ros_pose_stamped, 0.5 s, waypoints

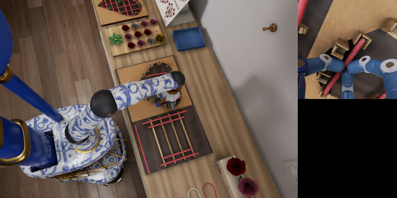R 524 52 26, -1 1 -100, -2 100 1, 4, tips 0 -14 133, 7 5 133, -7 4 133. Base. Camera 258 -270 1092, 15 31 -94, 95 -29 6
pose: {position: {x: 0.5240, y: 0.0515, z: 0.0263}, orientation: {x: 0.011, y: -1.000, z: -0.003, w: 0.004}}
gripper: {position: 0.0043}
thumb: {thumb_x: 0.0000, thumb_y: -0.0143, thumb_z: 0.1326}
index: {index_x: 0.0069, index_y: 0.0045, index_z: 0.1328}
middle: {middle_x: -0.0067, middle_y: 0.0042, middle_z: 0.1330}
base: {forward: 0.0000, left: 0.0000, turn_left: 0.000}

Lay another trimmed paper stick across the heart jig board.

pose: {position: {x: 0.5242, y: 0.0516, z: 0.0240}, orientation: {x: 0.011, y: -1.000, z: -0.001, w: 0.000}}
gripper: {position: 0.0105}
thumb: {thumb_x: 0.0000, thumb_y: -0.0173, thumb_z: 0.1321}
index: {index_x: 0.0124, index_y: 0.0071, index_z: 0.1318}
middle: {middle_x: -0.0127, middle_y: 0.0073, middle_z: 0.1320}
